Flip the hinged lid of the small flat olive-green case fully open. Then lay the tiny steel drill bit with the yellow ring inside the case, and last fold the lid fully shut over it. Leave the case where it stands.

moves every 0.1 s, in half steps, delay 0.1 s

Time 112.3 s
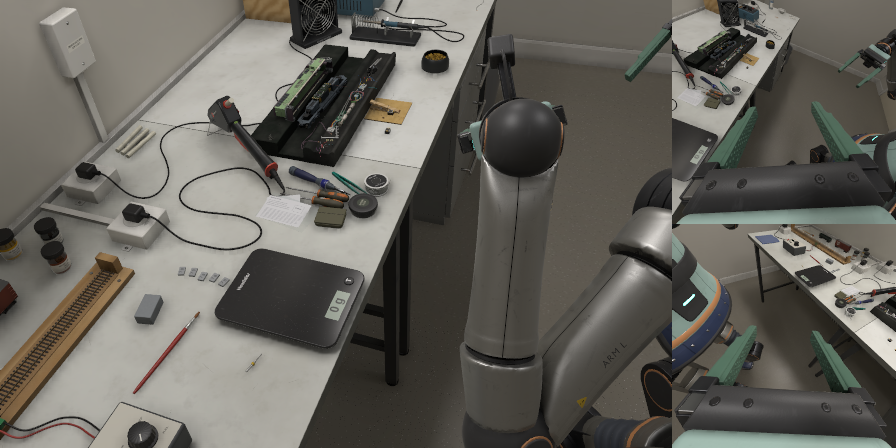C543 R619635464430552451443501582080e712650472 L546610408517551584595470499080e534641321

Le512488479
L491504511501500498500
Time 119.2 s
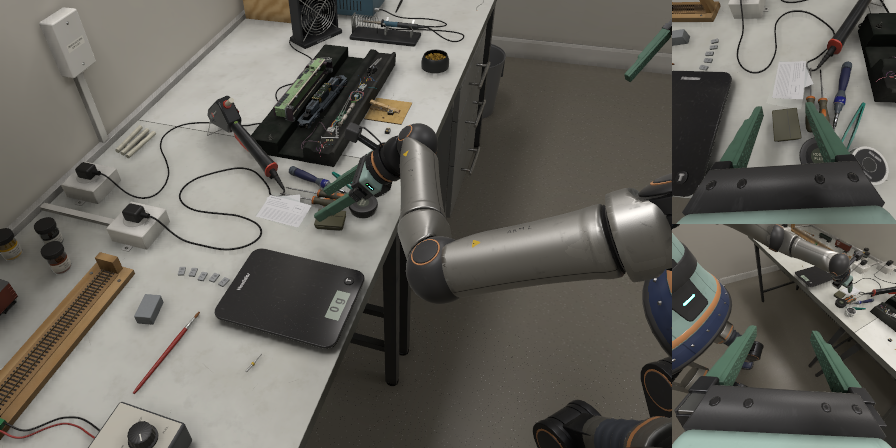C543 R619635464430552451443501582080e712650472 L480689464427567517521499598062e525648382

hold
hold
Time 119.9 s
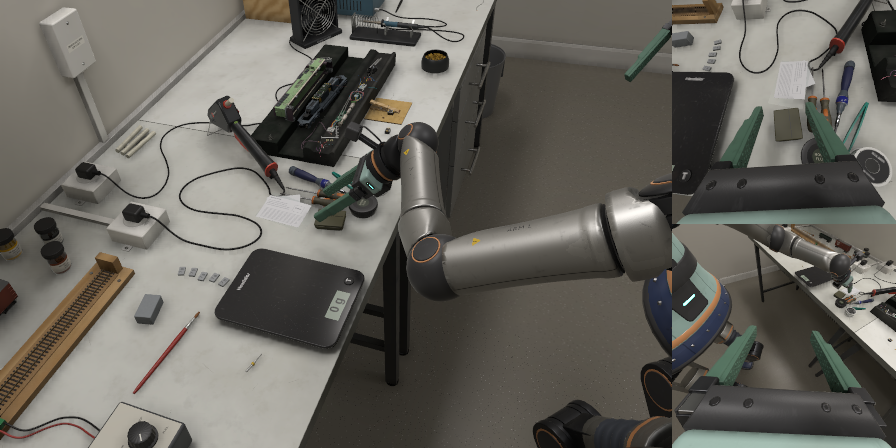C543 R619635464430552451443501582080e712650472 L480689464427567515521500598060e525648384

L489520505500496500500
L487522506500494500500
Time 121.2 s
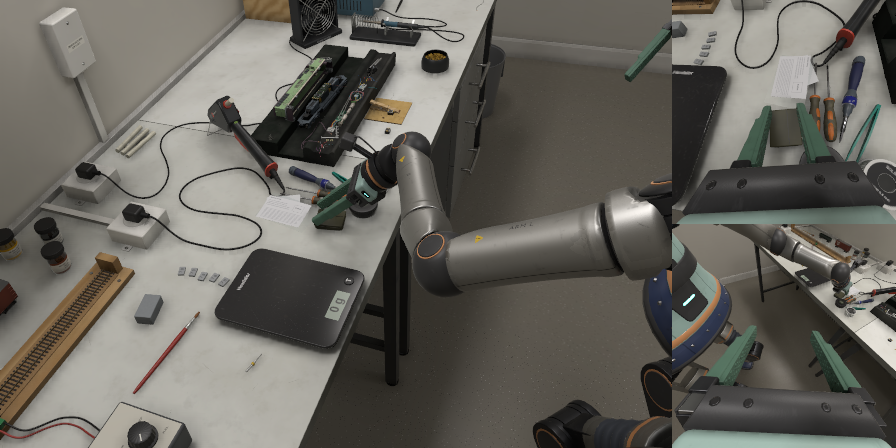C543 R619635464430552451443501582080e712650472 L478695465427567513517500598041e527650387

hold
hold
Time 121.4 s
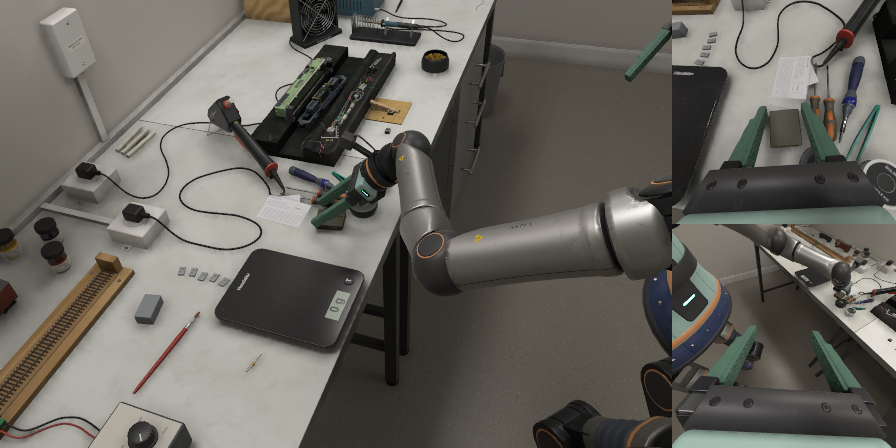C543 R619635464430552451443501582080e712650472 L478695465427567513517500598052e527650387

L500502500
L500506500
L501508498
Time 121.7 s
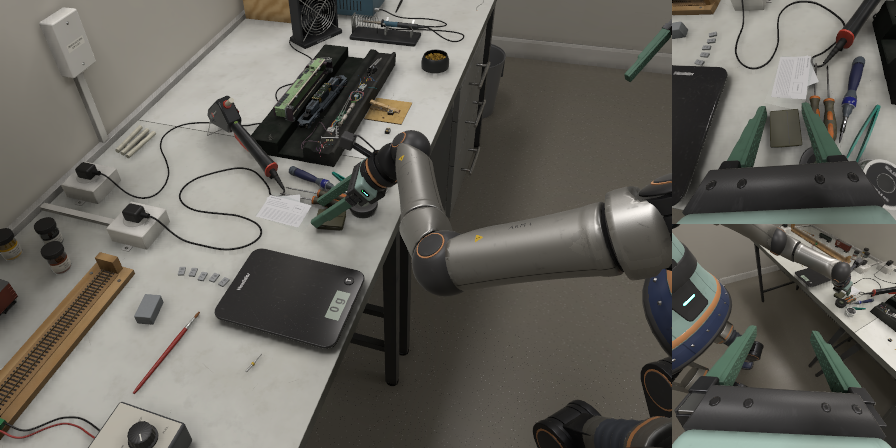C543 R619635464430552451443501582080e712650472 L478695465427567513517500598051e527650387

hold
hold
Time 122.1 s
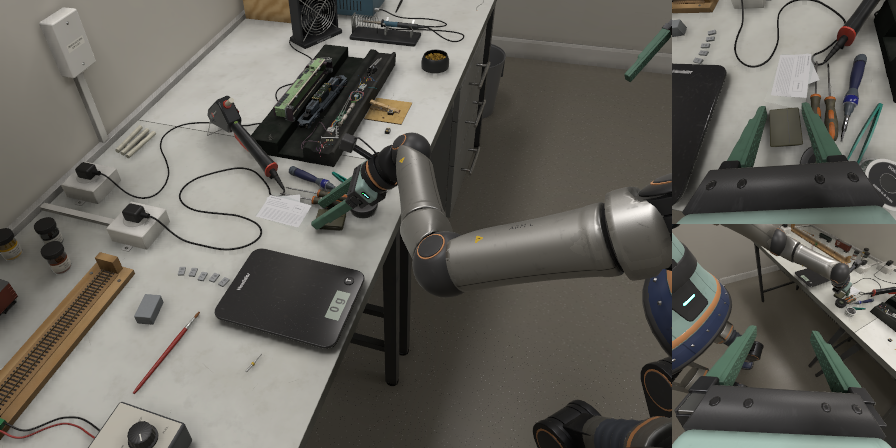C543 R619635464430552451443501582080e712650472 L478696465427567513517500598051e527650387

L500500500500500500460
L500500500500500500490
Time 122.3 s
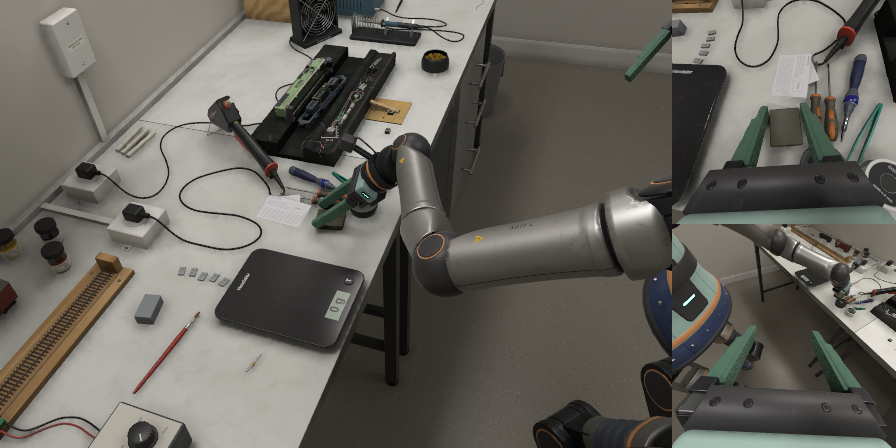C543 R619635464430552451443501582080e712650472 L478696465427567513517500598045e527650387

L500500500500500500490
L500500500500500500490
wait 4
L499510502
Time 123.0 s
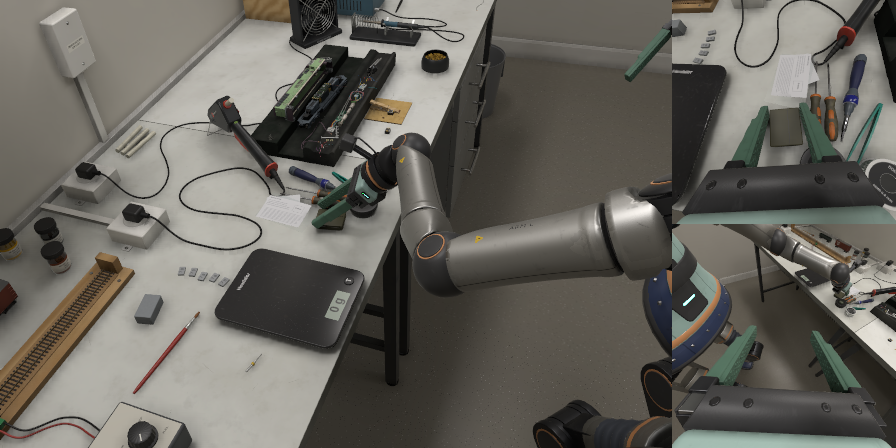C543 R619635464430552451443501582080e712650472 L478696465427567513517500598045e527650387

L501518503
L502522504501500498500
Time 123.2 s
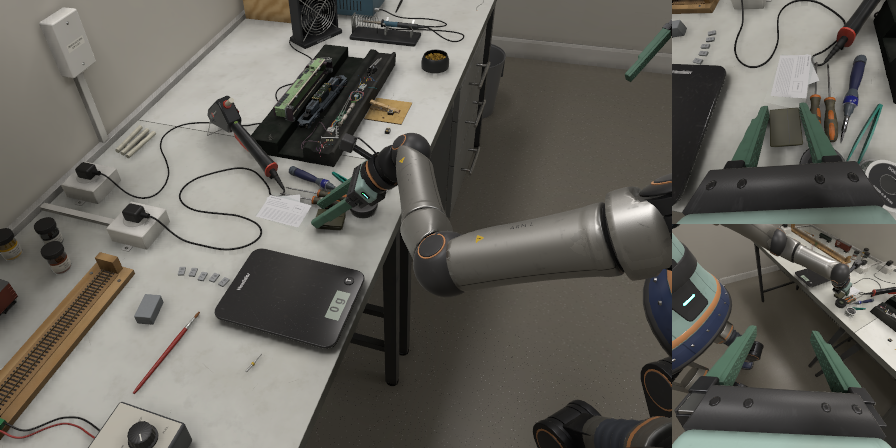C543 R620635464430552451443501582080e712650472 L478696465426566513517500598045e527650387

L503526507502500497500
L503526507508500496500
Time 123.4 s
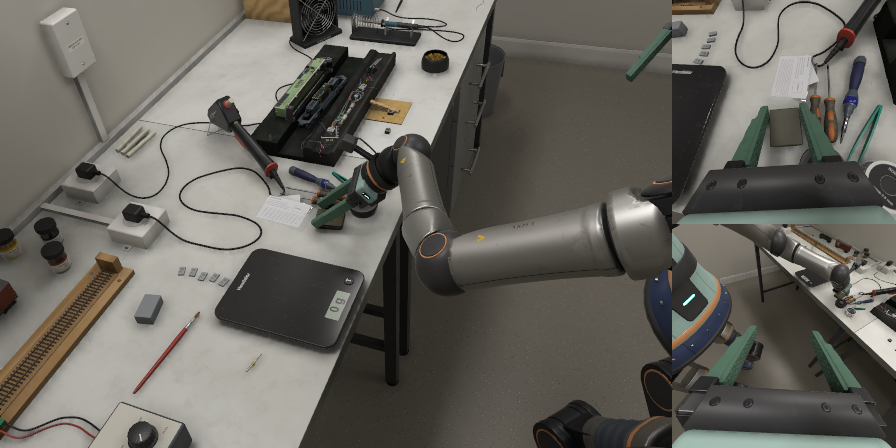C543 R620635464430552451443501582080e712650472 L477696466426566513517500599045e528650387

L504524508512502493500
L504522505514502493500
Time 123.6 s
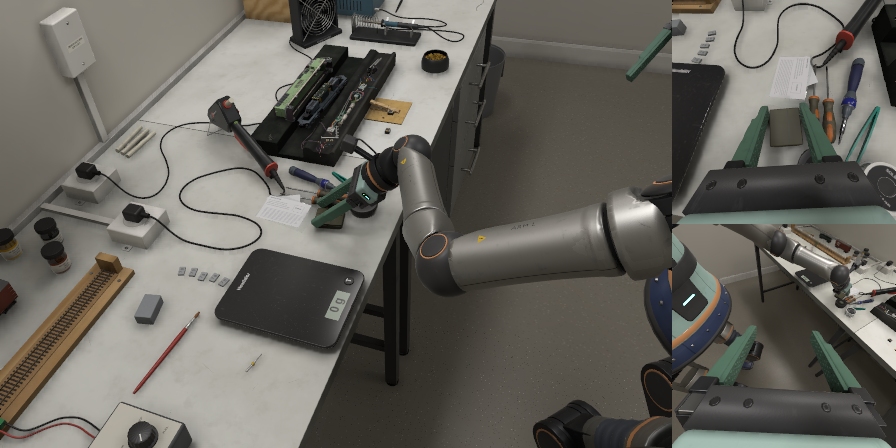C543 R620635464430552451443501582080e712650472 L477696466426565515517496599045e528651386

L506520506517502492500
L504520505520502492500
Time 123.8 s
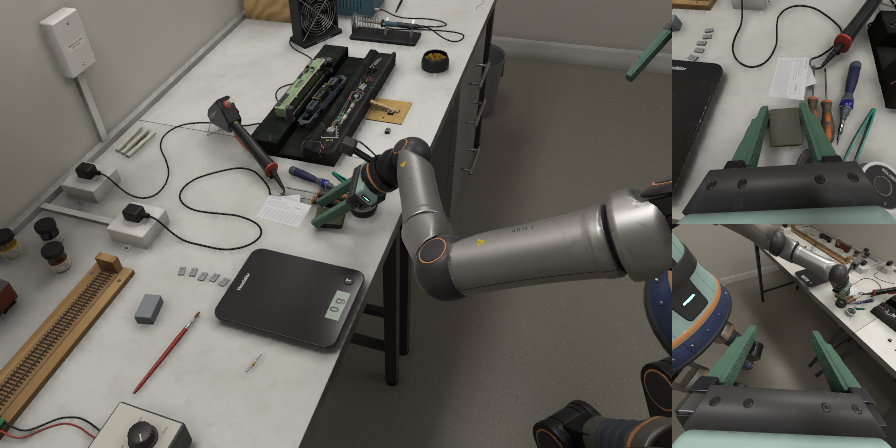C543 R620635464430552451443501582080e712650472 L477696466426565518517492598045e528651385

L504520505520502492500
L505518503521502490500
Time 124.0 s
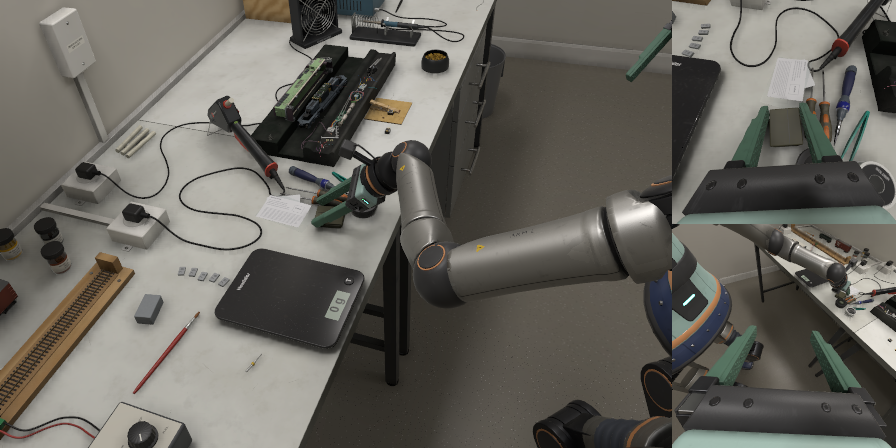C543 R620635464430552451443501582080e712650472 L477695466427564524517483597045e526651382

L504516501524502489500
L504512501526500491500
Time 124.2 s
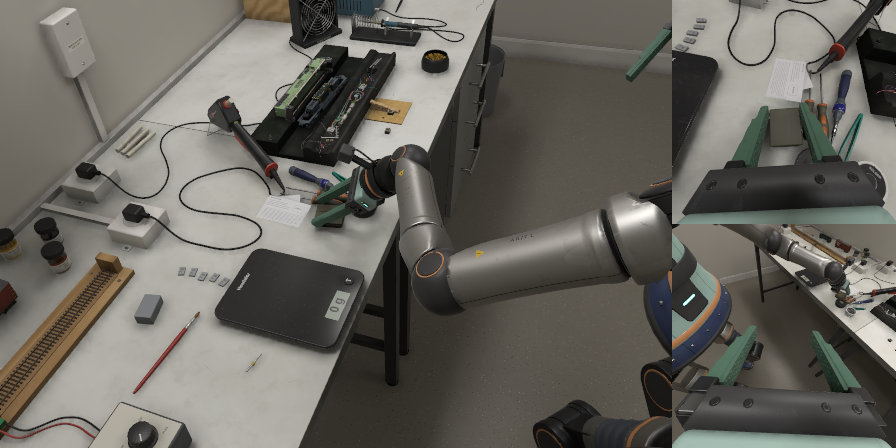C543 R620635464430552451443501582080e712650472 L477695466428563530517474595045e526652378

L503508499526500491500
L503508499
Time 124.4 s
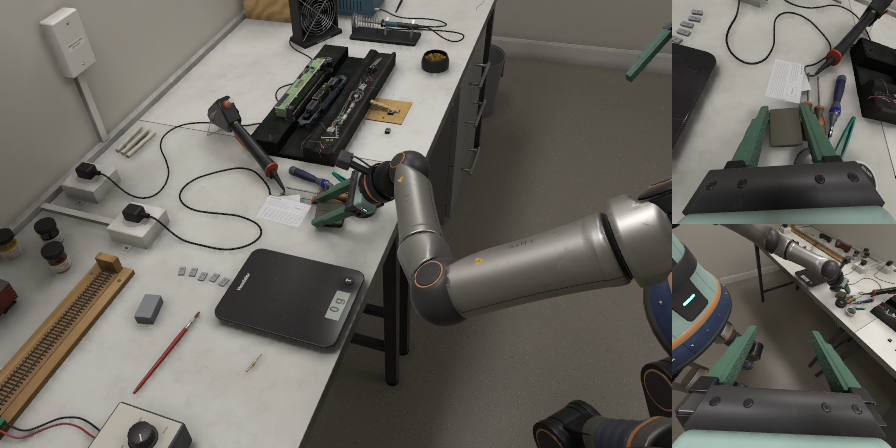C543 R620635464430552451443501582080e712650472 L477694466429562534516468593045e525652376

L503510499506502494500
hold
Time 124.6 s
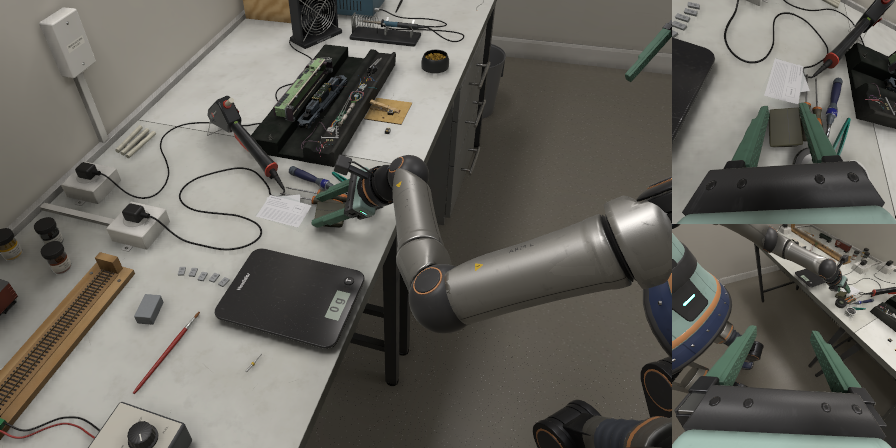C543 R620635464430552451443501582080e712650472 L477694466430561537516463591045e525652373

L504512501499500497500
hold
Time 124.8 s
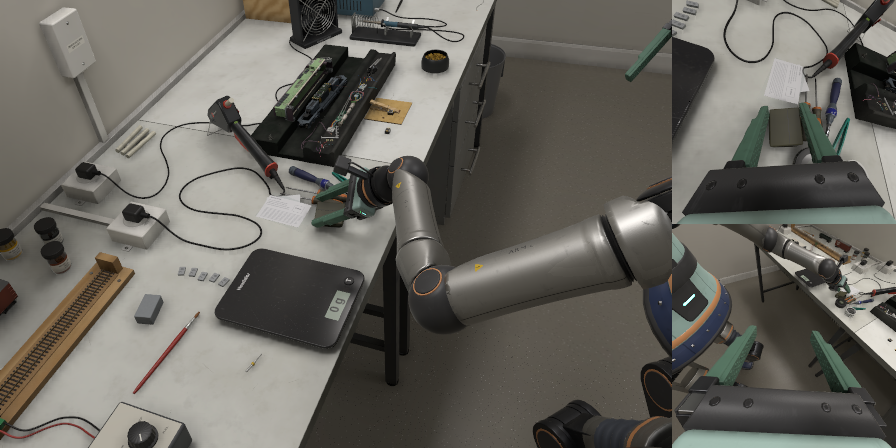C543 R620635464430552451443501582080e712650472 L477694466430561537516463591045e525652373

hold
L504504498511500495500
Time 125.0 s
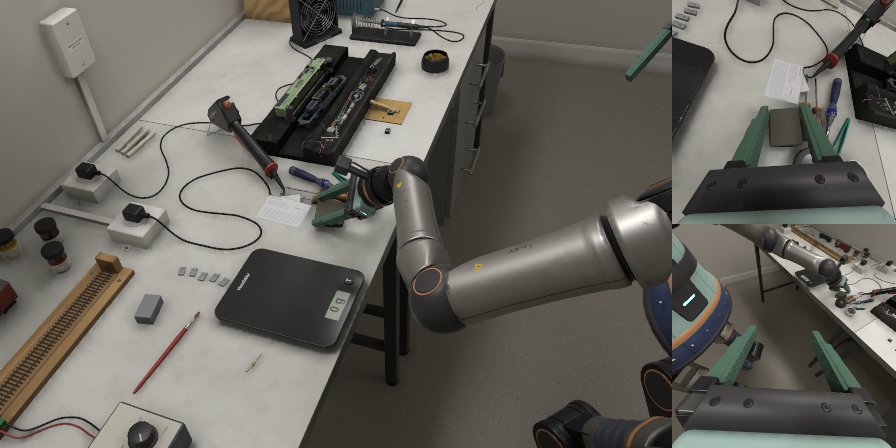C543 R620635464430552451443501582080e712650472 L477694466430561537516463591045e525652373

L502496497524500492500
L501496496529500493500
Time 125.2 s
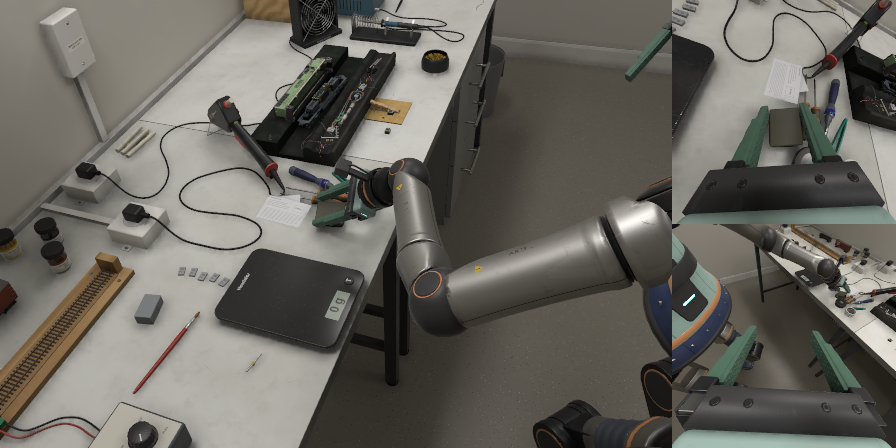C543 R619635464430552451443501582080e712650472 L478694466431560541516457589045e525652372

L499496494528500494500
L499496494528500494500
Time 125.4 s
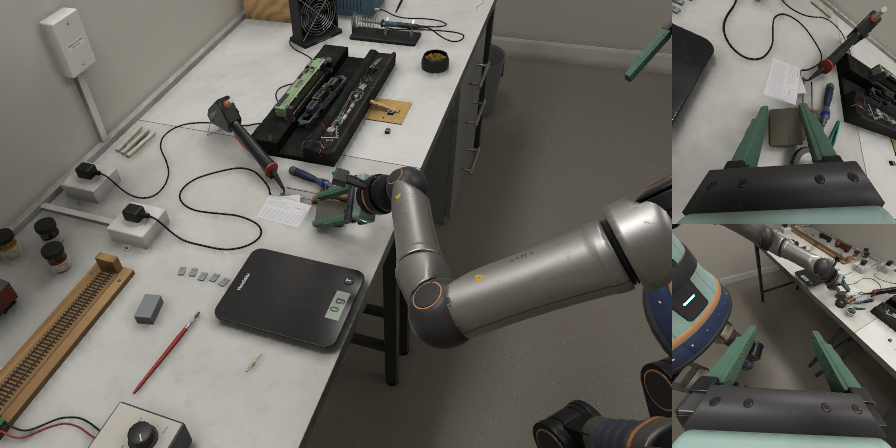C543 R619635464430552451443501582080e712650472 L478693465433556549514445583045e524652366

L499496494528500494500
L501498496528500494500
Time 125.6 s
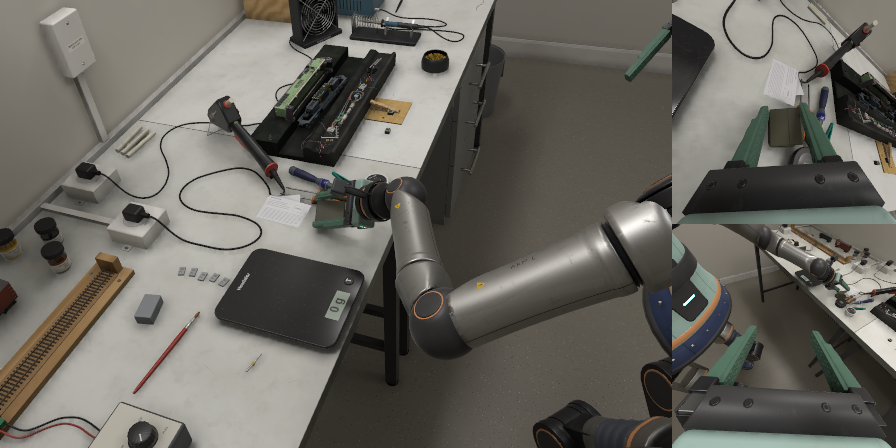C543 R619635464430552451443501582080e712650472 L478693465434553553513439578045e524652364

L499500497525500495500
L499500497516500498500
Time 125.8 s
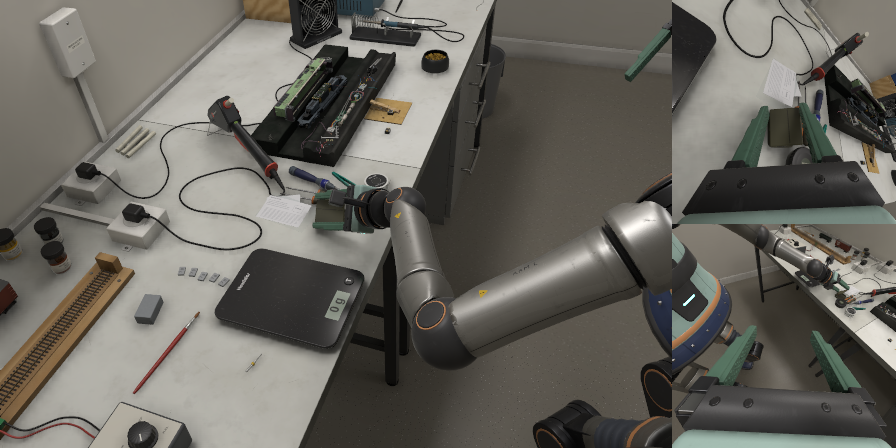C543 R619635464430552451443501582080e712650472 L478692464435547559512429570045e525653359

L499502497506500499500
L500502500
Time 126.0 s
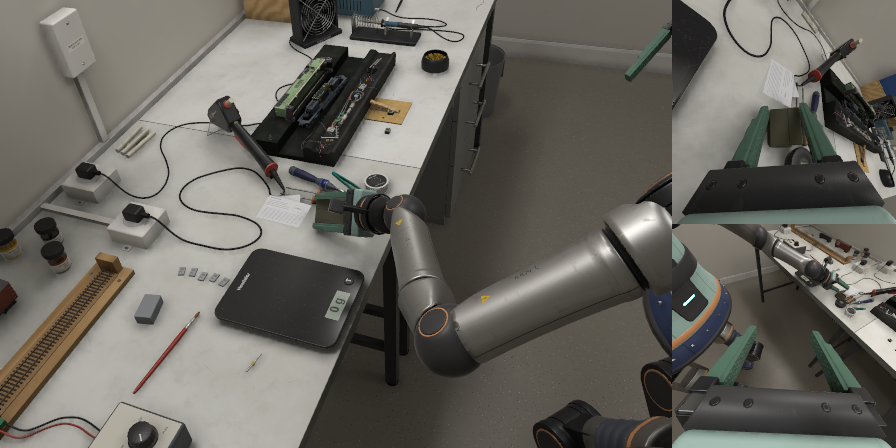C543 R619635464430552451443501582080e712650472 L478692464435546561512427568045e525653358

hold
L500502500500500500510
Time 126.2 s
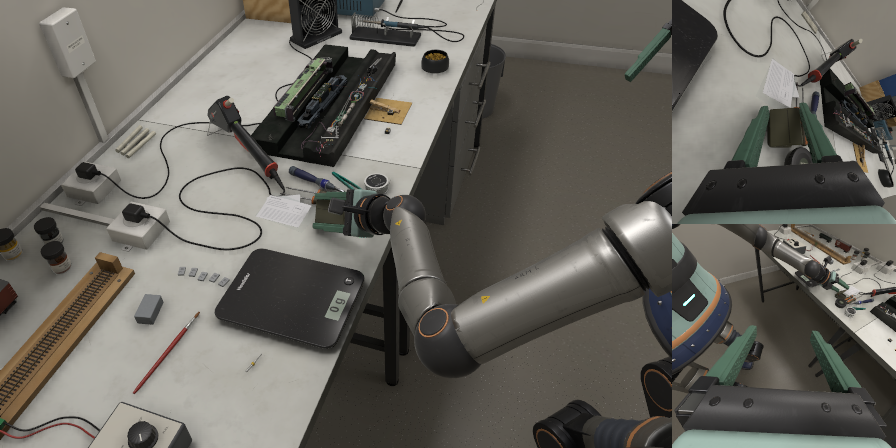C543 R619635464430552451443501582080e712650472 L478692464435546561512427568045e525653358

hold
hold
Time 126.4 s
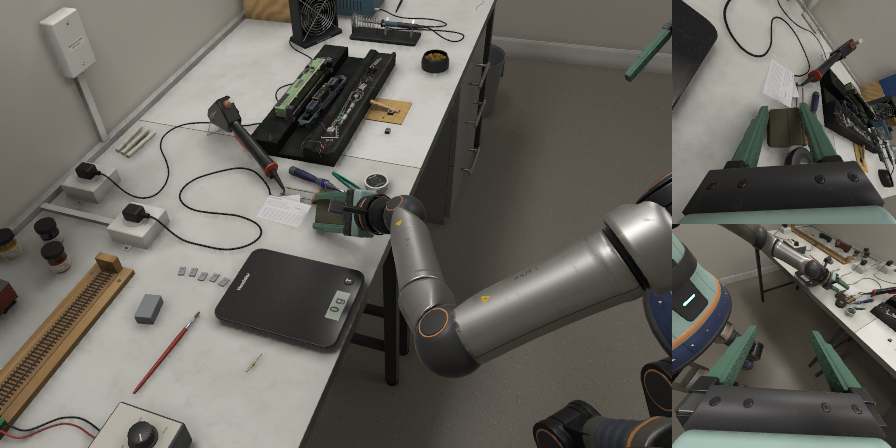C543 R619635464430552451443501582080e712650472 L478692464435546561512427568050e525653358

hold
L499504497496500499500
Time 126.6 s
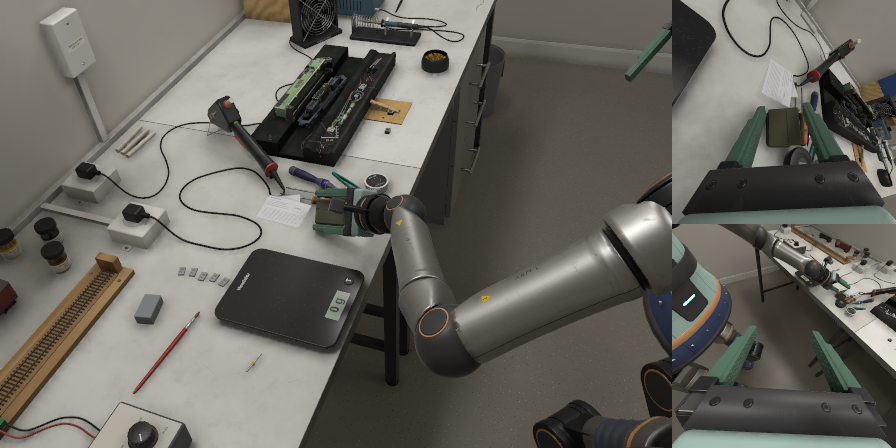C543 R619635464430552451443501582080e712650472 L478692465435545561512427567054e525653358

L504494491482500502500
L510482485465500506463
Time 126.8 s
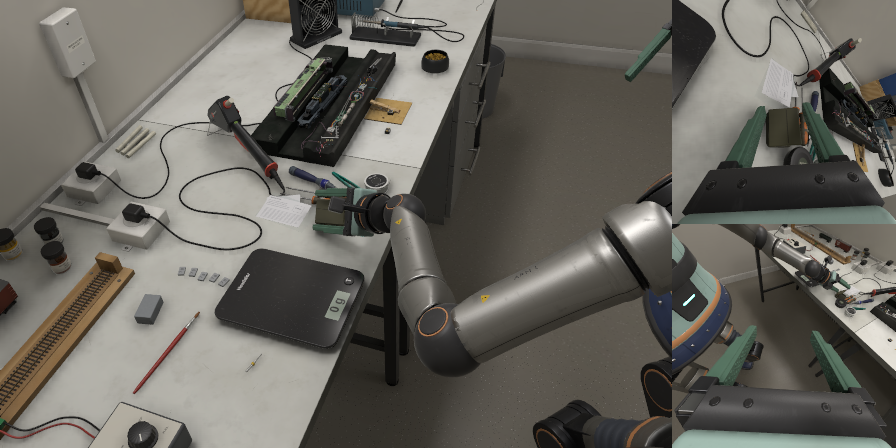C543 R619635464430552451443501582080e712650472 L478692464435548558512431571055e524652359

L518474495443500510500
L526476505423500511500
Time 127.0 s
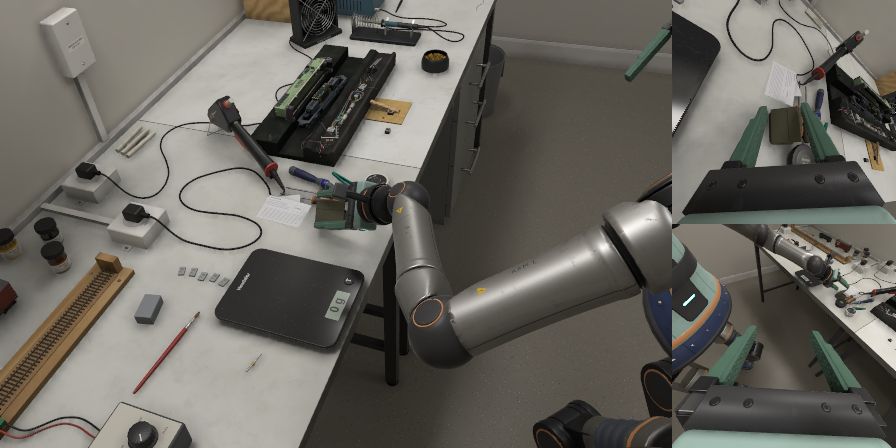C543 R619635464430552451443501582080e712650472 L480689463433556548515447583040e523649363

L531480511416500511500
L532480514415500513500
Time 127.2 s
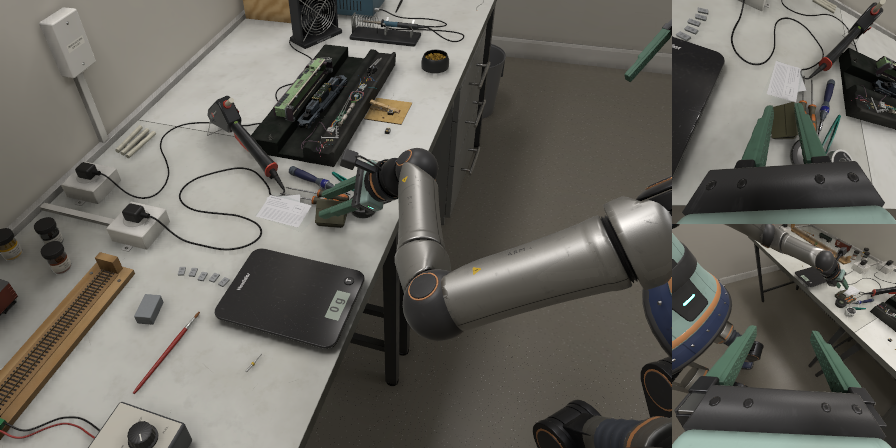C543 R619635464430552451443501582080e712650472 L483687464430566529516475596022e523649375

L532486514412500513500
L527494513415500513500
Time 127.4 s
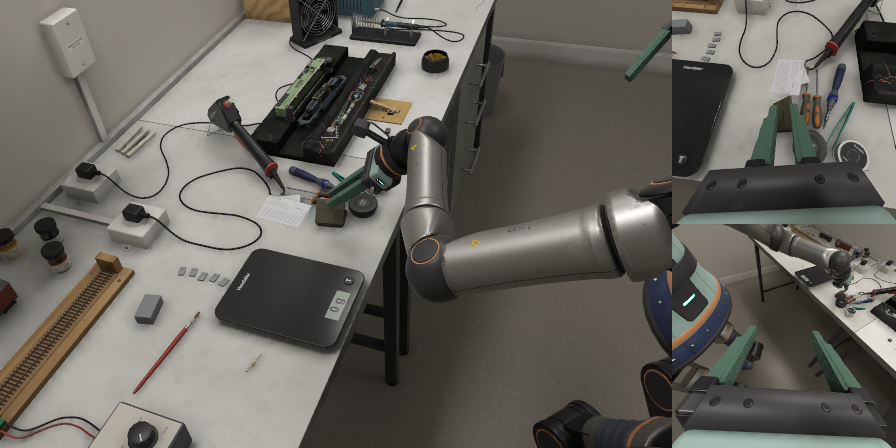C543 R619635464430552451443501582080e712650472 L486686465428568512517500599017e525648383

L524502511423500514500
L521508512431500514500
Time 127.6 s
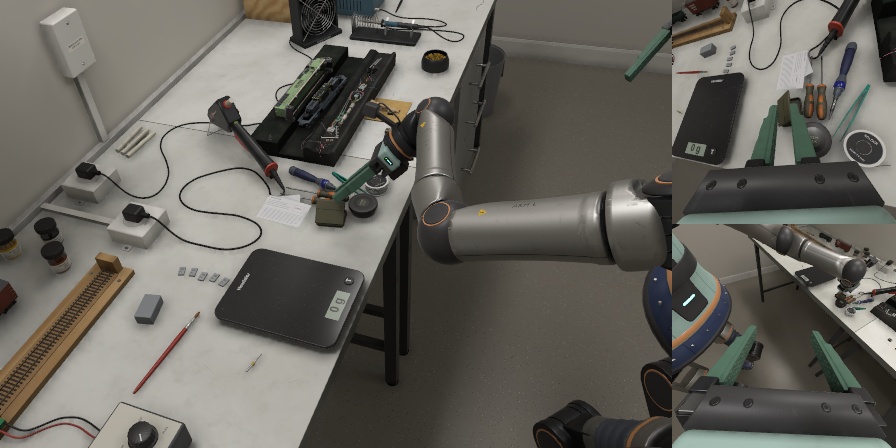C543 R619635464430552451443501582080e712650472 L488686466425565491516531594017e530646397

L510512507437500511500
L493518500451500508500
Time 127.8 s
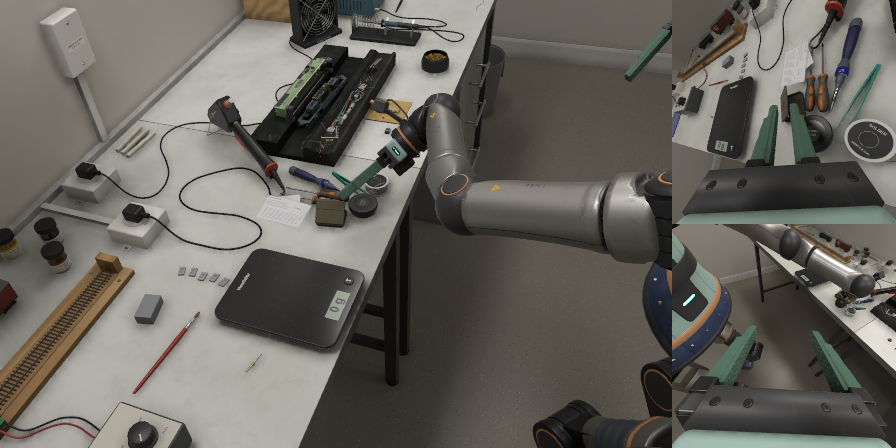C543 R619635464430552451443501582080e712650472 L491687467422557476514555582017e537644409

L483520493468500505500
L484516492
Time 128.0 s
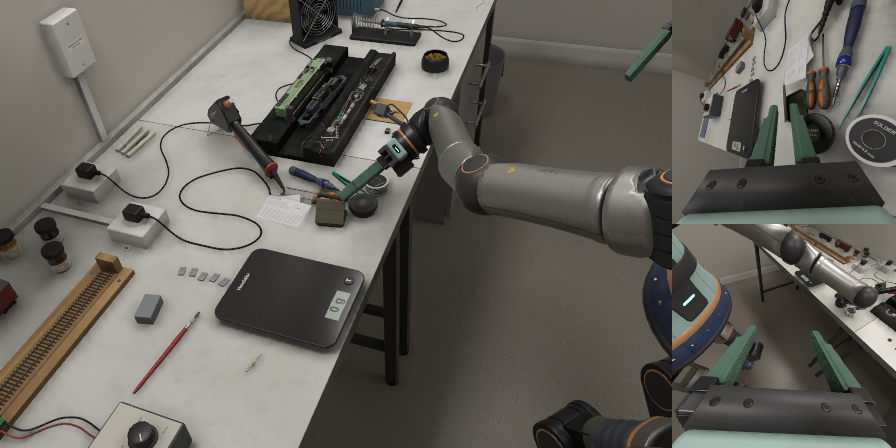C543 R619635464430552451443501582080e712650472 L489689467420549465512570570017e548642420

L489508495497500501483
hold
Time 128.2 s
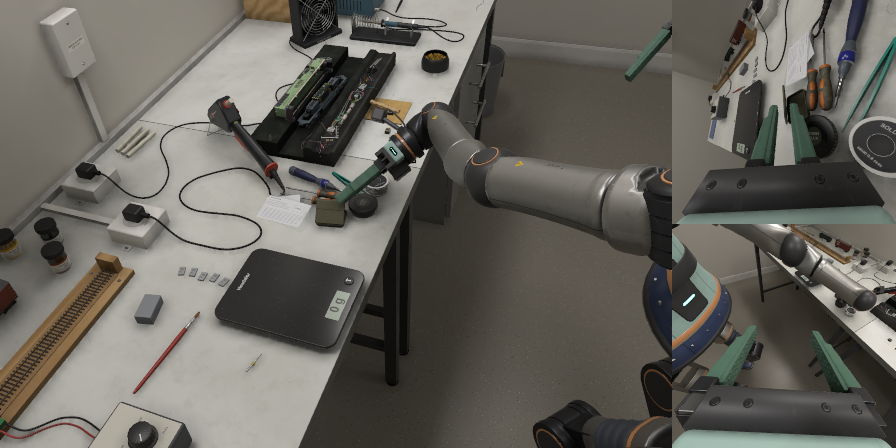C543 R619635464430552451443501582080e712650472 L488690466420548464512571569012e549642420

hold
hold
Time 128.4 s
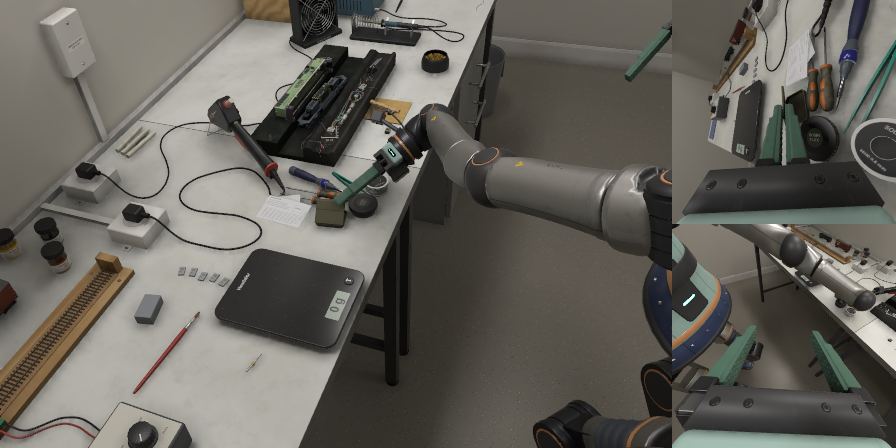C543 R619635464430552451443501582080e712650472 L488690466420548465512571569003e549642420

L499500497504500501500
L498496496511500498500
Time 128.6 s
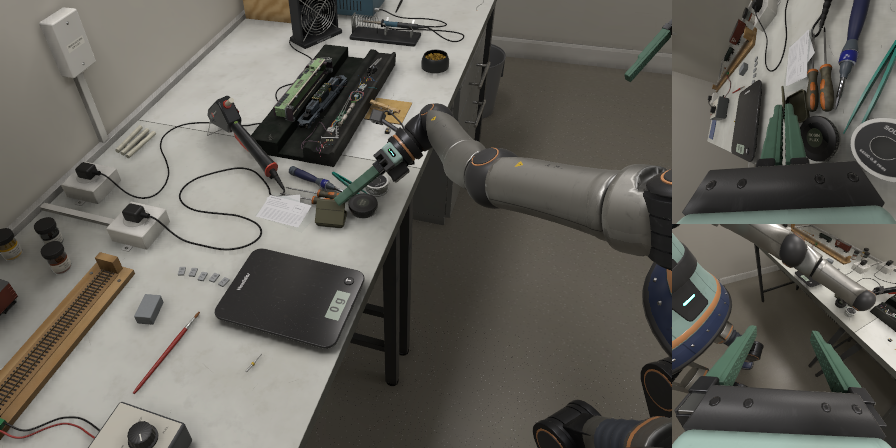C543 R619635464430552451443501582080e712650472 L488690466420549465512570570003e548642419

L499492494519500496500
L498490492529500496500
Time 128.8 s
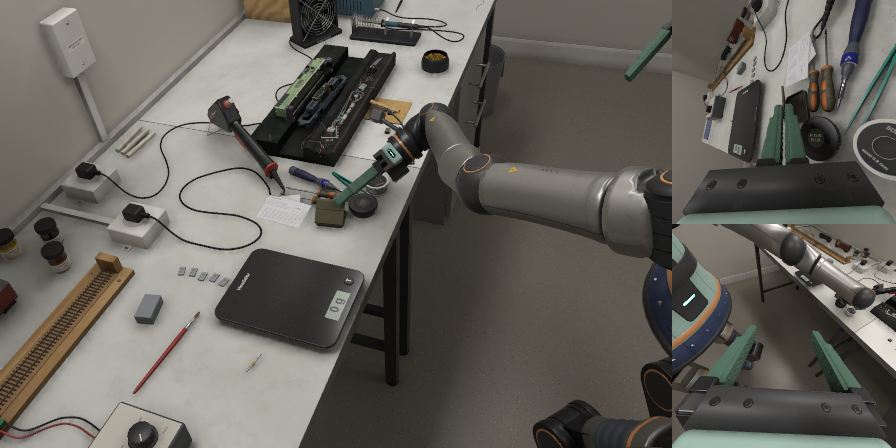C543 R619635464430552451443501582080e712650472 L488689466421552469513565575003e543643415

L499490487535500494500
L497492486538500494500
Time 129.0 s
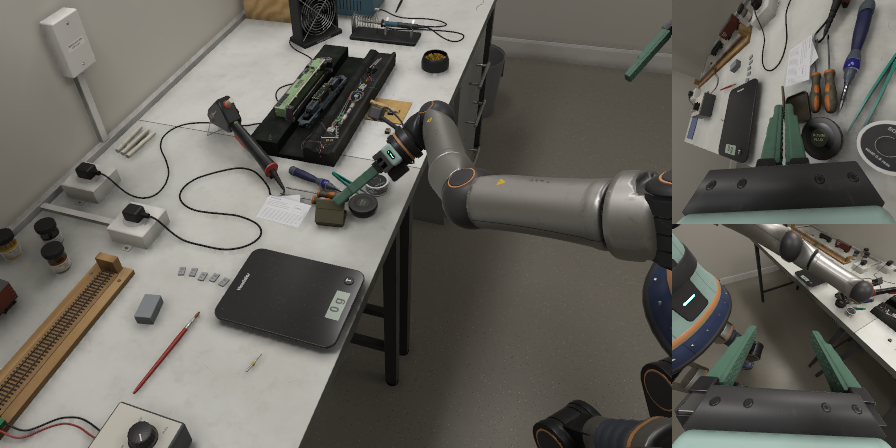C543 R619635464430552451443501582080e712650472 L487688464422557477515554583003e537644408

L499494487538498494500
L498494489536498493500
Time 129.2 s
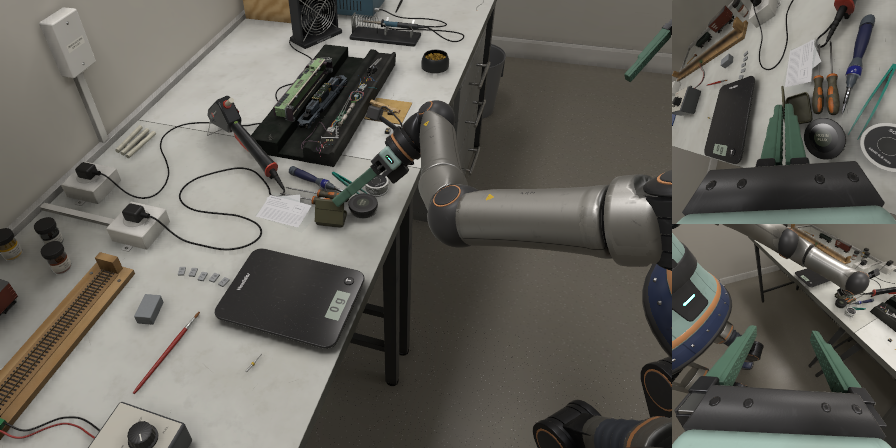C543 R619635464430552451443501582080e712650472 L487688463423561483515544588003e534645404

L498496489536500493500
L499498487538500494500
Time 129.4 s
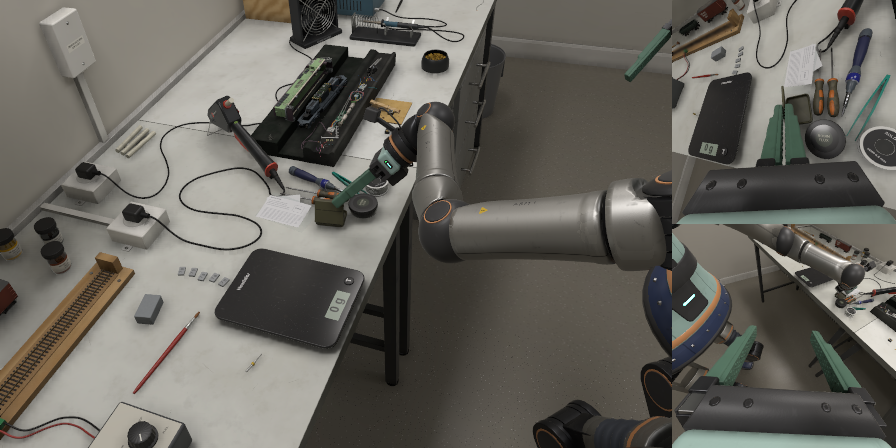C543 R619635464430552451443501582080e712650472 L487687462424565491516531594003e530646398

L499498487539500492500
L499500487539500492500
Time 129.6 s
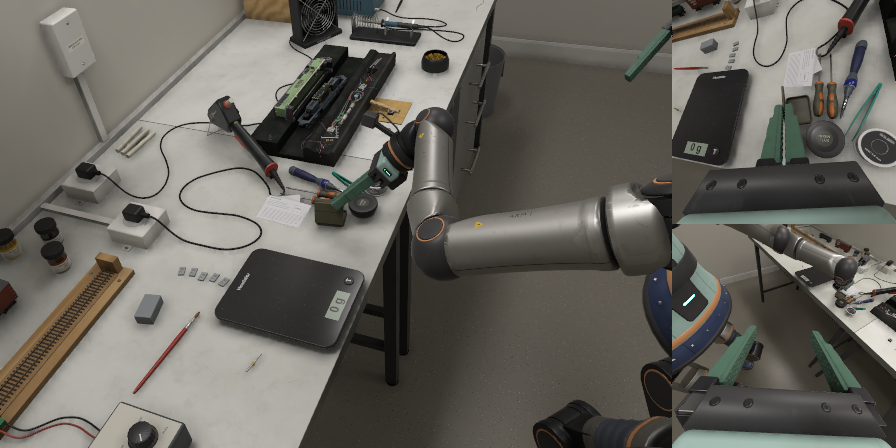C543 R619635464430552451443501582080e712650472 L487687461426567501517517597003e527647391

L497500486538500494500
L497502486538500494500
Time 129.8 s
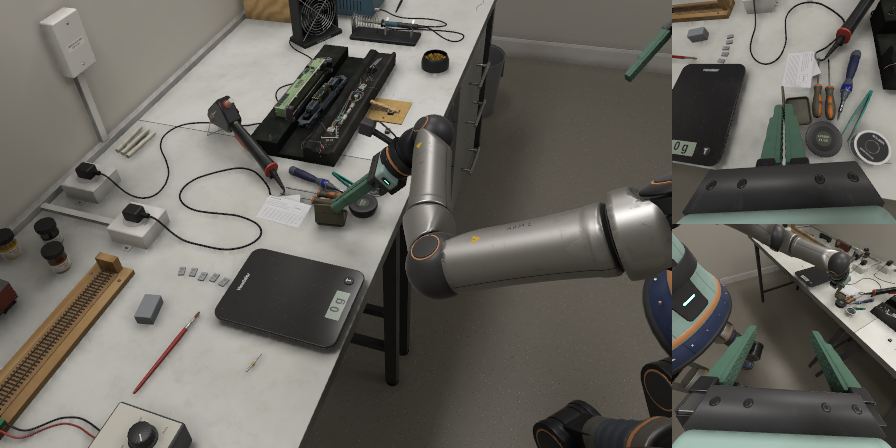C543 R619635464430552451443501582080e712650472 L487686459428568514517498599003e524648380

L498502489536500493500
L498504489536500493500
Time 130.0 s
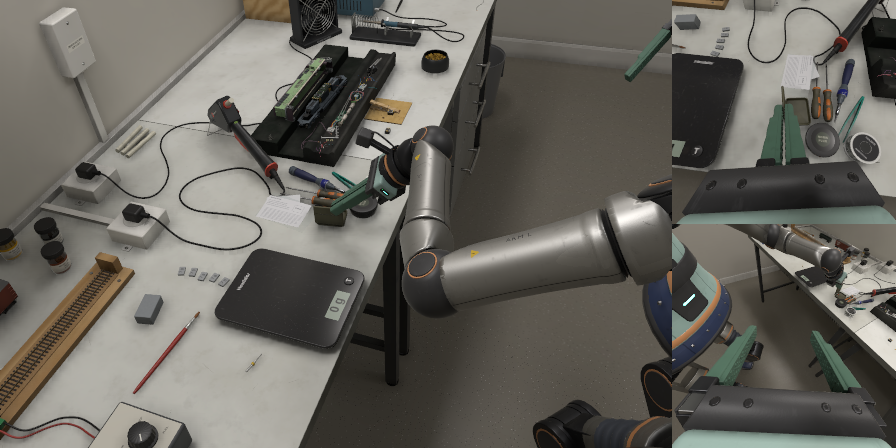C543 R619635464430552451443501582080e712650472 L486687458429568521517487598003e523648376

L499504487536500493500
L499506487538500494500
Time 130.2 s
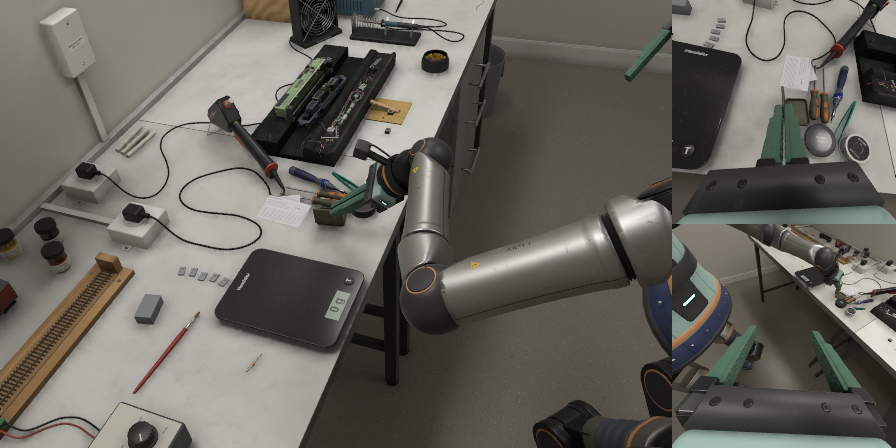C543 R619635464430552451443501582080e712650472 L486687456432565532516470594003e521647366

L498506489538500494500
L498508489538500494500
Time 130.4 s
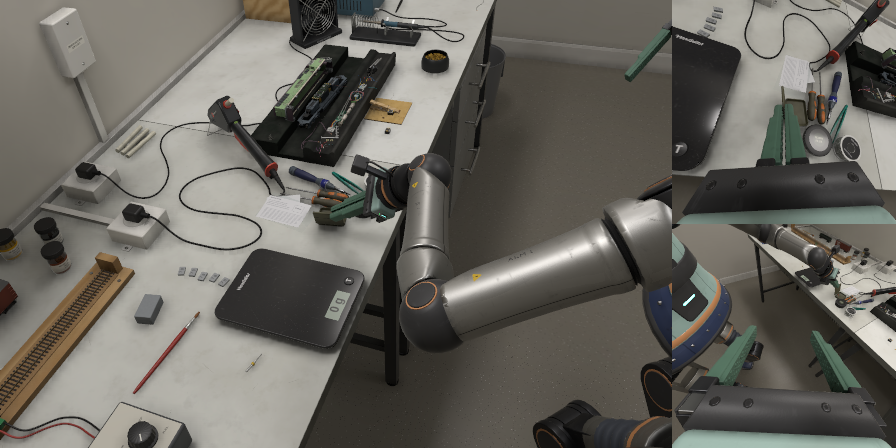C543 R619635464430552451443501582080e712650472 L486688455433563539516460590003e521646363

L498510489536500493500
L498512489536500493500
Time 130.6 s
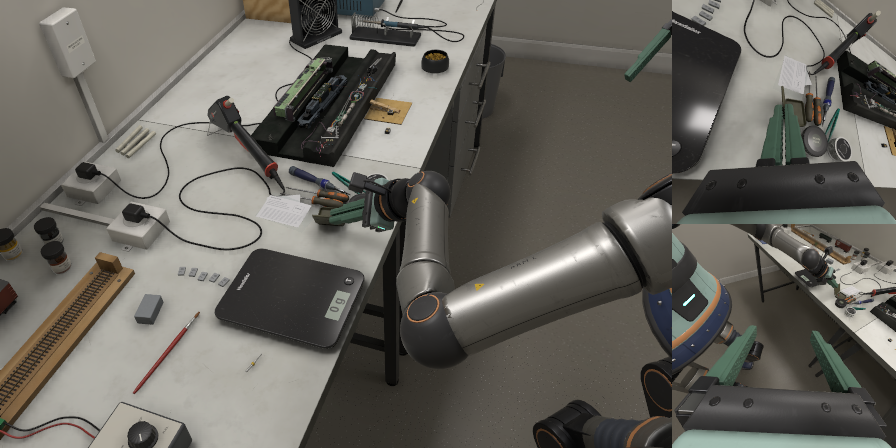C543 R619635464430552451443501582080e712650472 L486689454435557550514444582003e521645354

L498510492531500494510
L501506496516500498500
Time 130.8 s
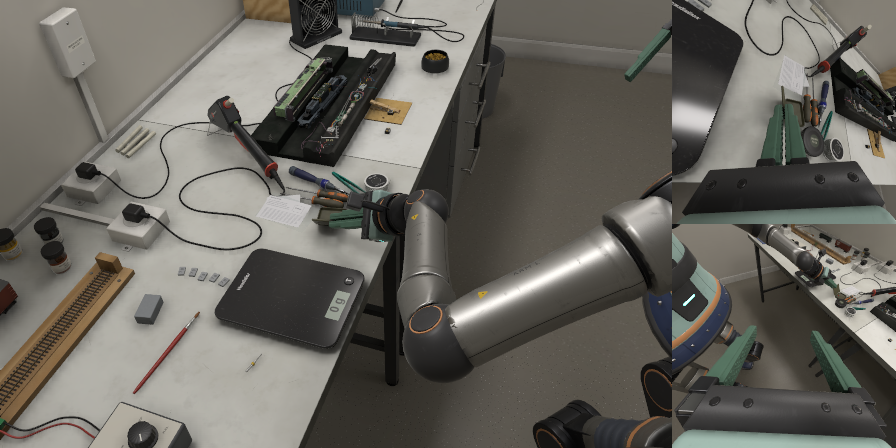C543 R619635464430552451443501582080e712650472 L486690453436553555513436576003e521644351

hold
hold
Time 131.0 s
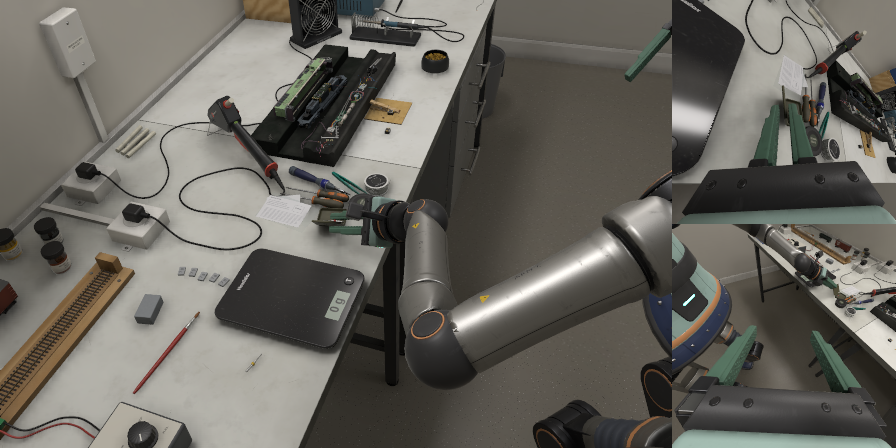C543 R619635464430552451443501582080e712650472 L486690453436551558513433573013e522644349

L498504496
L497512491
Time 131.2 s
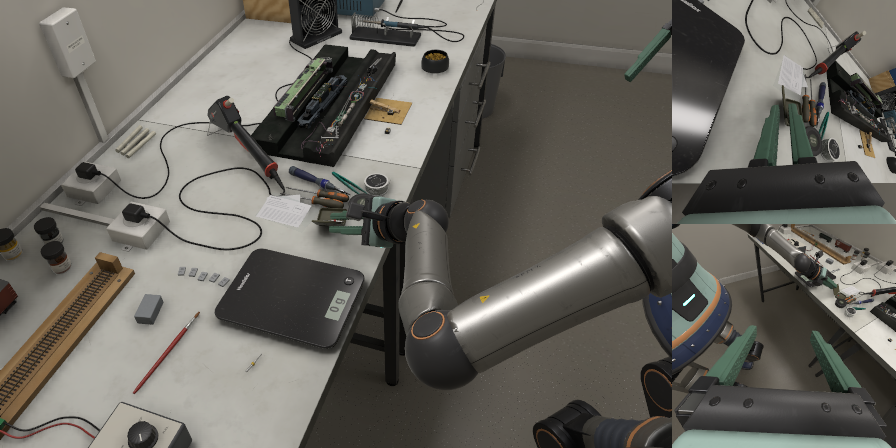C543 R619635464430552451443501582080e712650472 L486690453436551558513433573013e522644349

L496518488
L498516489
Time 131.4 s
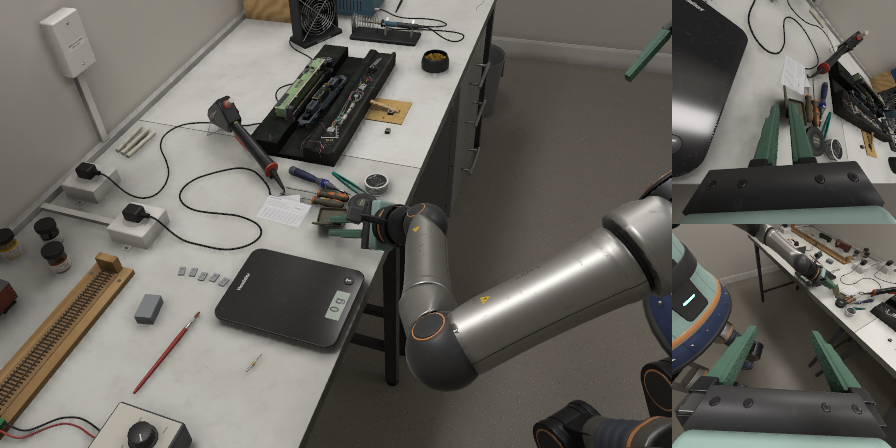C543 R619635464430552451443501582080e712650472 L485692451436551558513433573013e522644348

L499510494
L498506496
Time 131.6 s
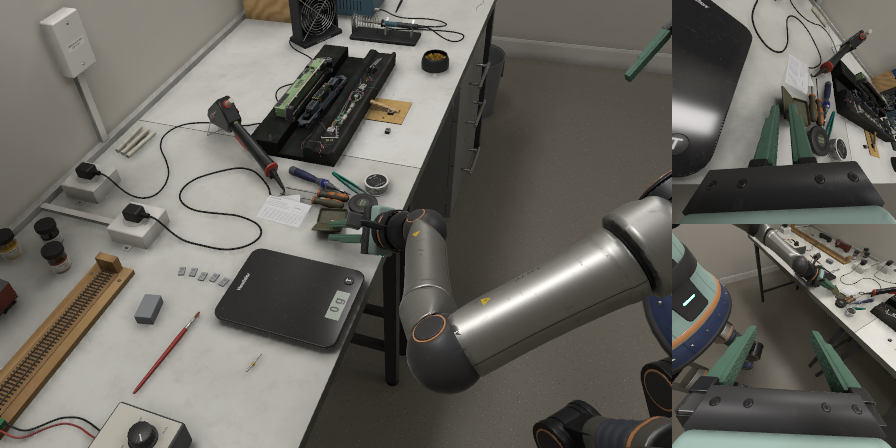C543 R619635464430552451443501582080e712650472 L485693451436551558513433573013e522644347

L499506497
hold
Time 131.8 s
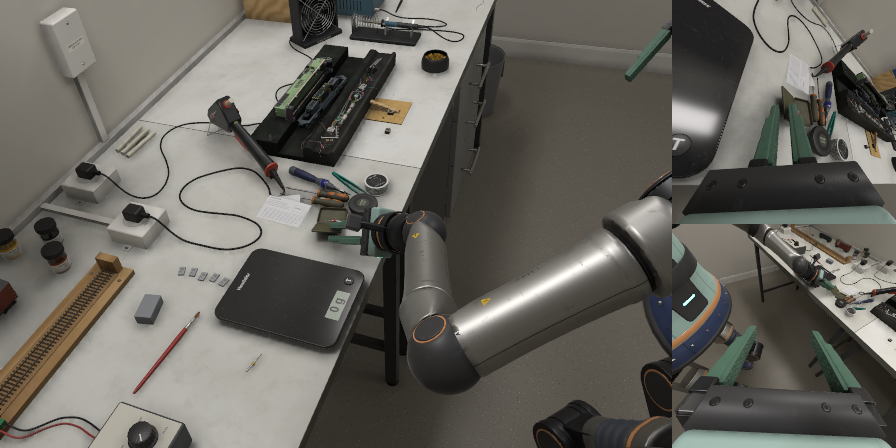C543 R619635464430552451443501582080e712650472 L485694450436551558513433573013e522644347

L502500501
L501496506
